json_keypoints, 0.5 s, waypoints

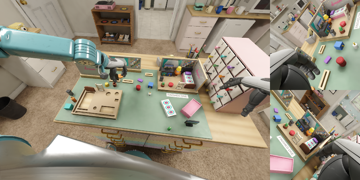R 416 -300 197, 0 0 -100, 94 34 0, 96, tips 15 -12 123, 21 106 124, 4 106 125. L 473 189 133, 2 -1 -100, -88 48 -2, 40, tips 15 -19 125, 23 -75 125, 6 -74 125. Base. Head 14 54. Camera 136 18 522, 57 14 -81, 24 -97 0
{"right": {"points": [416.5, -300.5, 316.8, 361.6, -319.8, 196.9, 470.9, -280.8, 196.7], "thumb": [15.0, -12.0, 123.1], "index": [21.2, 105.6, 124.3], "middle": [4.0, 106.3, 125.3]}, "left": {"points": [470.4, 190.0, 252.9, 446.5, 203.4, 132.3, 499.2, 174.9, 133.5], "thumb": [15.3, -19.4, 124.6], "index": [23.5, -74.6, 125.2], "middle": [6.0, -74.2, 125.5]}, "base": [0.0, 0.0, 0.000], "head": [0.246, 0.941]}

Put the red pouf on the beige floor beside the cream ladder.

{"right": {"points": [416.7, -300.3, 317.1, 361.8, -319.5, 197.2, 471.1, -280.6, 197.0]}, "left": {"points": [499.1, 121.3, 237.0, 480.0, 142.9, 116.7, 518.4, 96.8, 117.3], "thumb": [15.4, -19.3, 124.6], "index": [23.4, -75.0, 125.6], "middle": [6.0, -74.0, 125.4]}}
